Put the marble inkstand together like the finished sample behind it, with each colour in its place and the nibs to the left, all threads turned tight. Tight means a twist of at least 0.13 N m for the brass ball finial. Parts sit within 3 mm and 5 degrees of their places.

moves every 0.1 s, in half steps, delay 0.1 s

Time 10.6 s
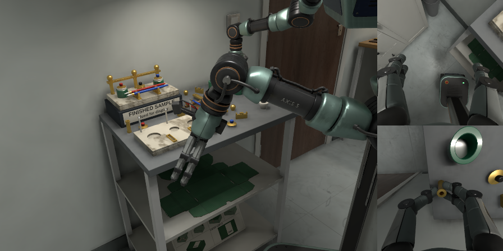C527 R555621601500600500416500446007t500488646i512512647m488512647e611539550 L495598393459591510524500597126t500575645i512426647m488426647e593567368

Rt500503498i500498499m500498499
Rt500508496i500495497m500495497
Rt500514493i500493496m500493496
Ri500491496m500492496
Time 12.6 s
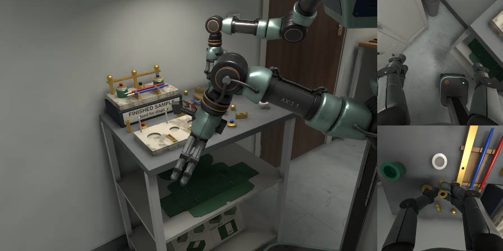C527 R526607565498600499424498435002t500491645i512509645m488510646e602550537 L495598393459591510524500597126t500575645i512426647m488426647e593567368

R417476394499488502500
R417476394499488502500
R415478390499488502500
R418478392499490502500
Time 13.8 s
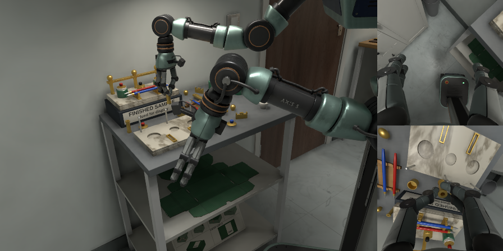C527 R477596503497600496441495420001t500491645i512508645m488510646e557547492 L495598393459591510524500597126t500575645i512426647m488426647e593567368

R490508484
hold
R503498500
hold
hold
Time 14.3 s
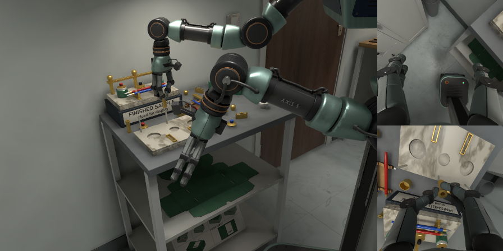C527 R474597499497600495442494419001t500491645i512508646m488510646e554545489 L495598393459591510524500597126t500575645i512426647m488426647e593567368

hold
hold
R503498503
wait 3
R504500501505500504500
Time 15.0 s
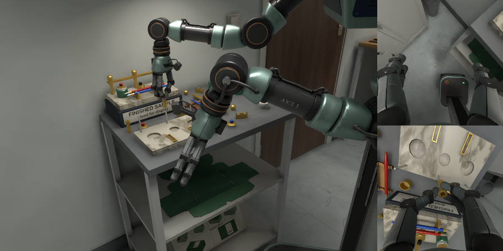C527 R474597499497600495442494419001t500491645i512508646m488510646e555545490 L495598393459591510524500597126t500575645i512426647m488426647e593567368

R507502501510500506500
R508502499
R504502498503500503500
R502504501
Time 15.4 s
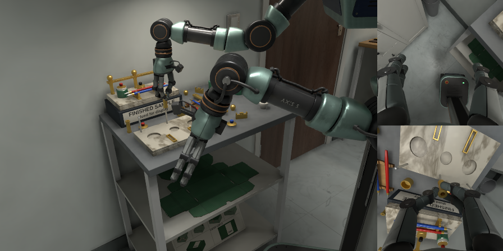C527 R475598499494600500442496419001t500491645i512508646m488510646e557547487 L495598393459591510524500597126t500575645i512426647m488426647e593567368

R502508501
R502508501
R503508500
hold
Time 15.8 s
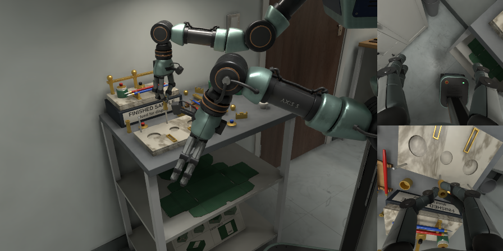C527 R474600499494600500442496419001t500491645i512508646m488510646e557547488 L495598393459591510524500597126t500575645i512426647m488426647e593567368

hold
R503498500
hold
R503502500
R503516500
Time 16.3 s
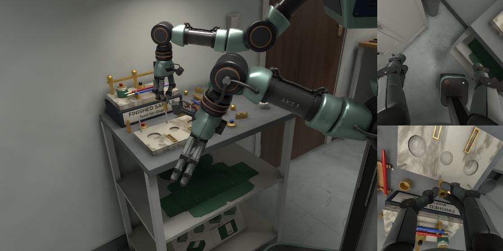C527 R475601499494600500442496419001t500491645i512508646m488510646e557547488 L495598393459591510524500597126t500575645i512426647m488426647e593567368

R503536500502500501500
R506560500
R503564500
R503550500
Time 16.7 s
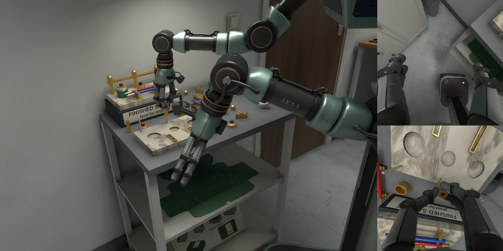C527 R475609499493600501442497419001t500491645i512508646m488510646e558548488 L495598393459591510524500597126t500575645i512426647m488426647e593567368

R503530500
R504512498
Rt500508497i500497499m500491496
Rt500506498i500499500m500492497
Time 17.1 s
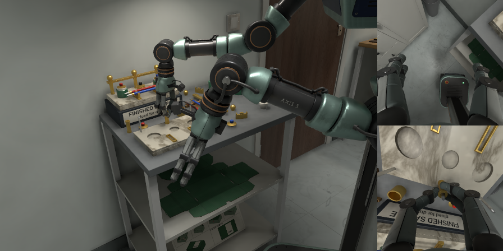C527 R475615499493600500442496419001t500491645i512508645m488510646e557547489 L495598393459591510524500597126t500575645i512426647m488426647e593567368

Rt500507497i500498499m500490496
R503498500t500506497m500492497
Rt500502499i500499500m500497499
R503498500t500499500i500501500m500501500
Rt500498500i500502500m500502500
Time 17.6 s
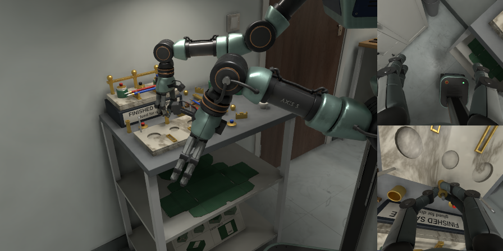C527 R475615499493600500442496419002t500491645i512508646m488510646e557547489 L495598393459591510524500597126t500575645i512426647m488426647e593567368

Rt500497500i500504500m500503500
Rt500496500i500505500m500504500
Rt500493500i500509501m500506500
Ri500509501m500507500
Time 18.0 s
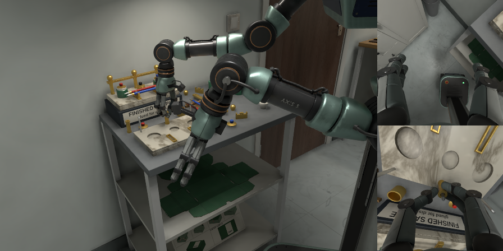C527 R475616499493600500442496419008t500487645i512511646m488514647e557547489 L495598393459591510524500597126t500575645i512426647m488426647e593567368

Ri500506501m500505500
Ri500502500m500501500
R503494500i500499500m500498500
R503478500i500499500
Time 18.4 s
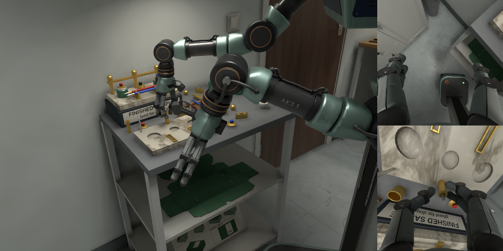C527 R475615499493600500442496419021t500482645i512519647m488520647e557547489 L495598393459591510524500597126t500575645i512426647m488426647e593567368

R503458500t500496500i500503500m500502500
R505442507i500503500
R510440519500502500500
R516456540500506500500
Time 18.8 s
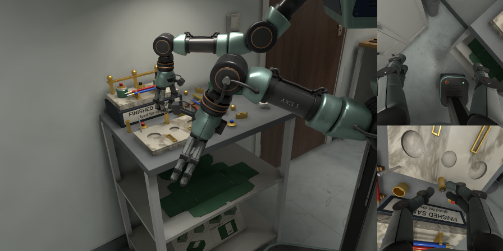C527 R475610500493600500442496418022t500480645i512519647m488519647e558548488 L495598393459591510524500597126t500575645i512426647m488426647e593567368

R521478562500510500500
R528500588500514500500
R530512604500516500500
R532518605500516500500
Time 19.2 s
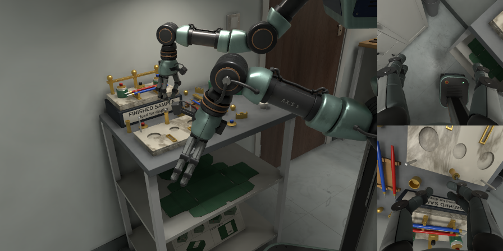C527 R478603509493600501438496421026t500478645i512521647m488521647e561550495 L495598393459591510524500597126t500575645i512426647m488426647e593567368

R528516594500516500500
R522512573500514500500
R515508554500510500500
R508502528
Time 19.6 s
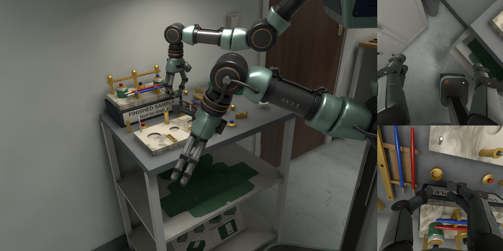C527 R483607529493600501430496429027t500478645i512521647m488521647e564550507 L495598393459591510524500597126t500575645i512426647m488426647e593567368

R505500509
hold
hold
hold
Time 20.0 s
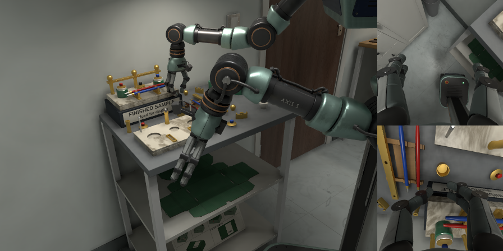C527 R484608534493600501428496431027t500478645i512521647m488521647e565549509 L495598393459591510524500597126t500575645i512426647m488426647e593567368

hold
R501498498
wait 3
B503502505
B510506518
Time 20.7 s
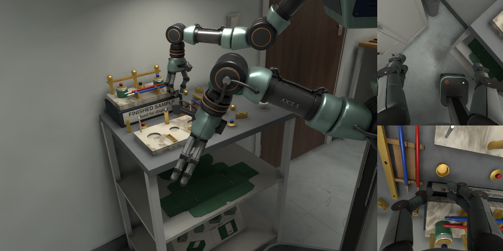C527 R484608534493600502428496431027t500478645i512521647m488521647e564549509 L495598393459591510524500597126t500575645i512426647m488426647e593567368

R500498497 B520512536
B529518553
B535522562
B537524567
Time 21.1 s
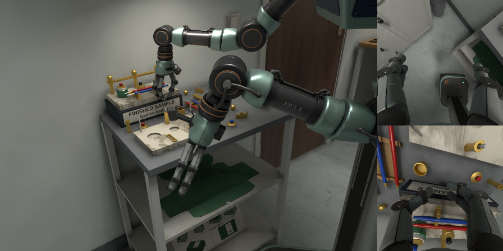C527 R469607521493600501434496425027t500478645i512521647m488521647e550549502 L492597381458591506515500599126t500575645i512426647m488426647e590567364

B533522560
B525517548
B516510530
hold
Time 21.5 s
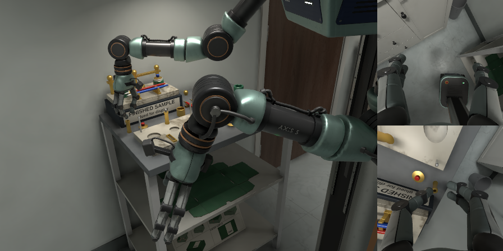C527 R437608487494600500448497415027t500478645i512521647m488521647e523550484 L484598353458591500498499600126t500575645i512426647m488426647e586567355

hold
hold
hold
hold
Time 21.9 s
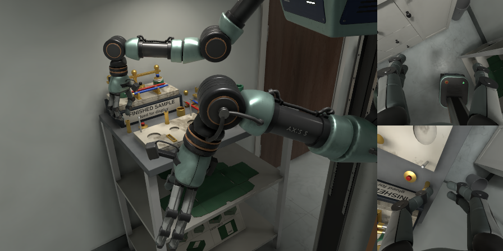C527 R437607485493600500449496414027t500478645i512521647m488521647e520550482 L486597352458591499496500600126t500575645i512426647m488426647e587567354

hold
hold
hold
hold
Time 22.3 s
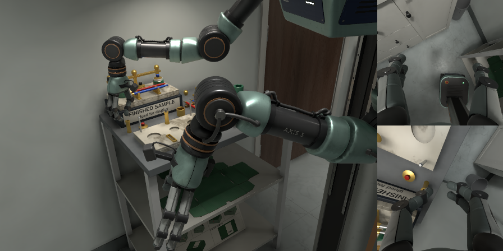C527 R436608484493600500449496414027t500478645i512521647m488521647e520549482 L485598351458591499496500600126t500575645i512426647m488426647e586567354

hold
R503504515500502497500
R501510533501506496500
R503514549501508493500
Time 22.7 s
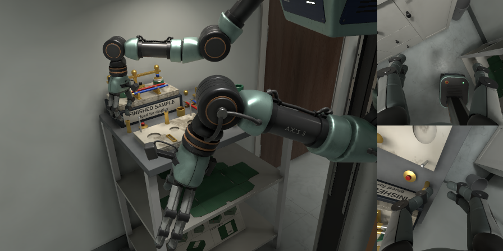C527 R436608485494600500449497414027t500478645i512521647m488521647e520549483 L485598352458591499496500600126t500575645i512426647m488426647e586567354

R505520556501508493500
R504522548500506494500
R505522535500504494500
R503510515
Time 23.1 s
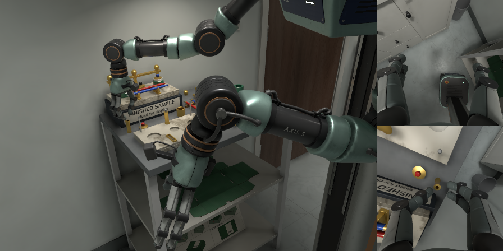C527 R437612495499600500444499417027t500478645i512521647m488521647e517546488 L485598352458591499496500600126t500575645i512426647m488426647e586567354

R502504504500502500500
hold
hold
R503512500
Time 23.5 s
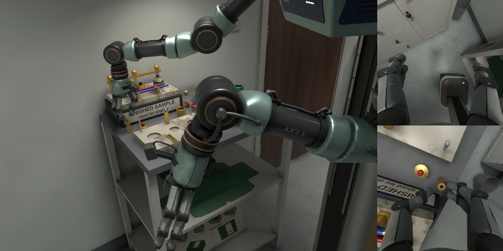C527 R437614497500600500443500418027t500478645i512521647m488521647e515544488 L485598351458591499496500600126t500575645i512426647m488426647e586567354

R504528498t500504500i500496500m500496500
R503532497t500505500i500495500m500495500
R503526497i500495500m500495500
R503514500t500501500i500499500m500499500
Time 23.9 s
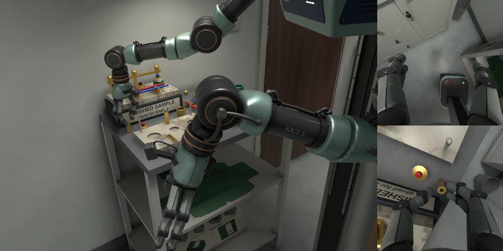C527 R437619497500600500443500418022t500480645i512519647m488519647e514543488 L485598352458591499496500600126t500575645i512426647m488426647e586567354

Rt500505499i500496499m500496499
R503496500t500502499i500498499m500498499
Rt500506498i500495498m500495498
Rt500503501i500496501m500496501
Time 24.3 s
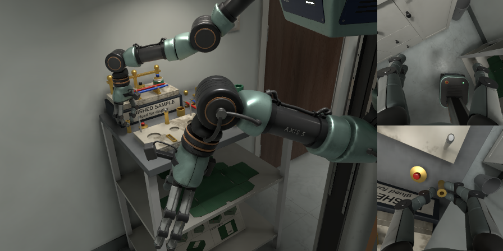C527 R437621497500600500443500418014t500484645i512515646m488515646e514543488 L485598351458591499496500600126t500575645i512426647m488426647e586567354

R501498498i500497501m500497501
Rt500497501i500497501m500498501
Ri500495500m500495500
Ri500495500m500495500
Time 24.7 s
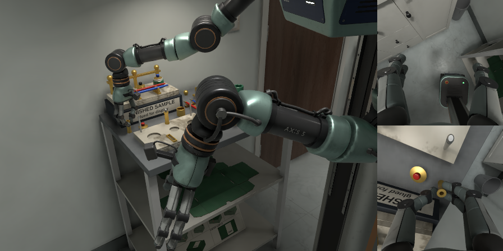C527 R437621497500600500443500418009t500486646i512512647m488512647e514543488 L485598351458591499496500600126t500575645i512426647m488426647e586567354

Ri500495500m500495500
Ri500495500m500495500
Rt500504499i500498499m500498499
Rt500509497i500495497m500495497
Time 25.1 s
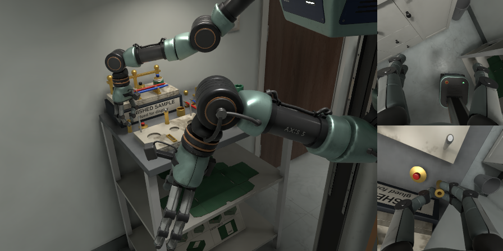C527 R437621497500600500443500418008t500483645i512507647m488508647e514543488 L485598351458591499496500600126t500575645i512426647m488426647e586567354

Rt500514495i500493496m500493496
Ri500492496m500492496
Ri500492496m500491496
Rm500490496
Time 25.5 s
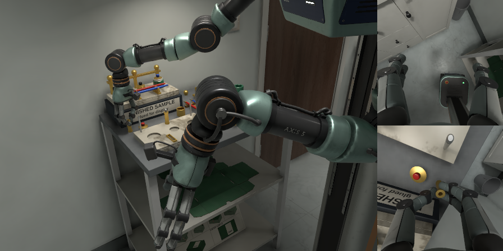C527 R437621497500600500443500418003t500487645i512506646m488507646e514543488 L485598352458591499496500600126t500575645i512426647m488426647e586567354

Ri500492497
Ri500494498
R503494500
R504478498
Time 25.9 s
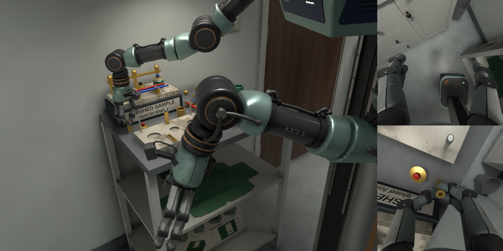C527 R437621497500600500443500418001t500487644i512504645m488507646e514543488 L485598352458591499496500600126t500575645i512426647m488426647e586567354

R505460497
R515440489499496502500
R527426481496494502500
R537418471496492502500
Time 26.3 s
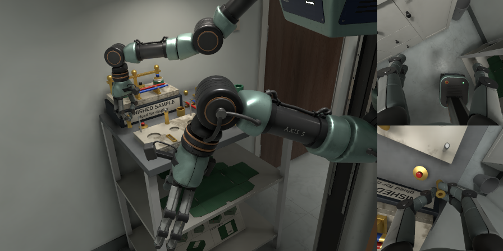C527 R437614496499600500444499417001t500487644i512504646m488507646e517546488 L485598352458591499496500600126t500575645i512426647m488426647e586567354

R542414465496490502500
R545430462496490502500
R542454462496492502500
R534480469497492500500
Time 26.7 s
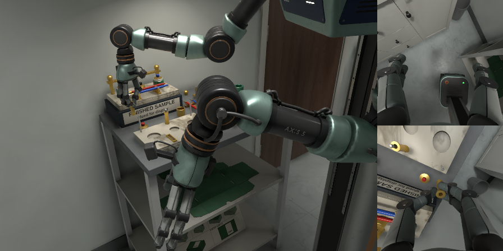C527 R445599490497600497450496414001t500487644i512504645m488507646e526553489 L485598352458591499496500600126t500575645i512426647m488426647e586567354

R525498476497494500500m500489495
R515506489
hold
hold
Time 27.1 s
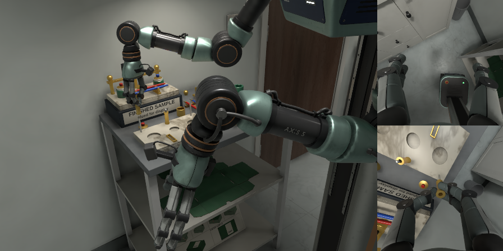C527 R451597485497600495453494412001t500487644i512504645m488507646e530556488 L485598351458591499496500600126t500575645i512426647m488426647e586567354

hold
hold
R504500495505500507500
R505502494510500513500
R506504492508500512500
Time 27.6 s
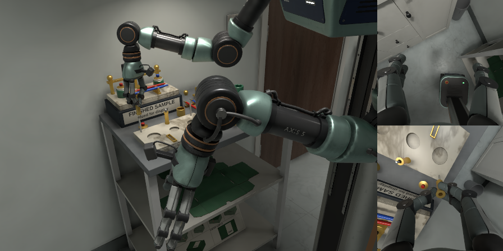C527 R451597485496600496453494412001t500487644i512504645m488507646e531556487 L485598352458591499496500600126t500575645i512426647m488426647e586567354

R503504497
R501506498
R500508500
R503508500
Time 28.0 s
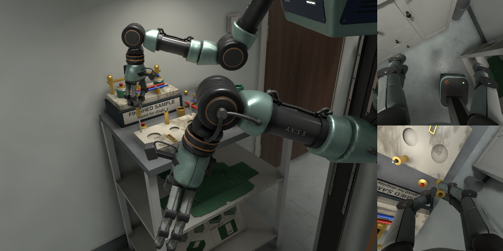C527 R451598484491600499453495412001t500487644i512504645m488507646e534558485 L485598351458591499496500600126t500575645i512426647m488426647e586567354

R503508500i500496499
hold
hold
hold
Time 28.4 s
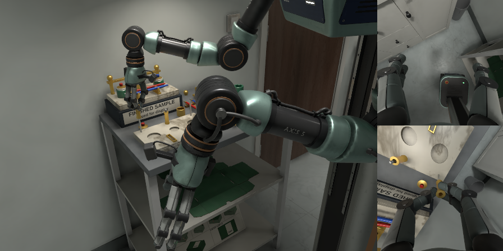C527 R451601484491600499453495412001t500487644i512504646m488507646e534559485 L485598351458591499496500600126t500575645i512426647m488426647e586567354

R503518500498500499500
R502538501
R502556501498500499500
R503560500
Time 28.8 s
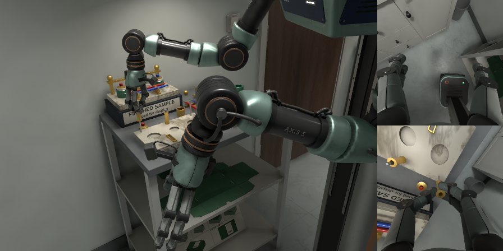C527 R451603484491600499453495412001t500487644i512504646m488507646e535559485 L485598351458591499496500600126t500575645i512426647m488426647e586567354

R504550498
R503530500499500502500
R503512500
R503502500
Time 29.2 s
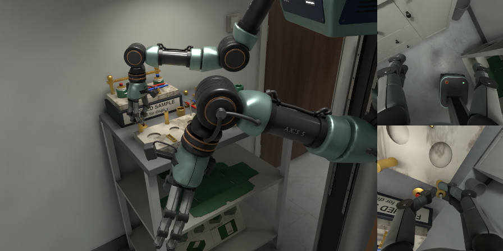C527 R451615484492600498453494412001t500487644i512504646m488507646e536559485 L485598352458591499496500600126t500575645i512426647m488426647e586567354

hold
hold
Rt500505498i500498499m500494497
Rt500501500i500499500m500499500
Rt500498500i500502500m500502500
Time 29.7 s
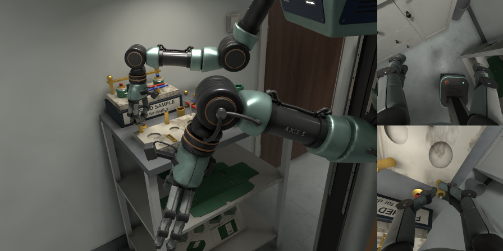C527 R451615484491600498453494412002t500487645i512504646m488507646e536559485 L485598351458591499496500600126t500575645i512426647m488426647e586567354

R503498500t500497500i500503500m500503500
Rt500496500i500504500m500504500
Rt500494500i500512500m500508499
Rt500496500i500514500m500509499
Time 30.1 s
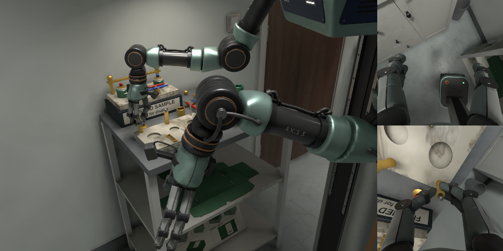C527 R451615484491600498453494412009t500483645i512507646m488511647e536559485 L485598351458591499496500600126t500575645i512426647m488426647e586567354

Rt500499500i500510500m500506500
hold
Ri500501501
R501488498
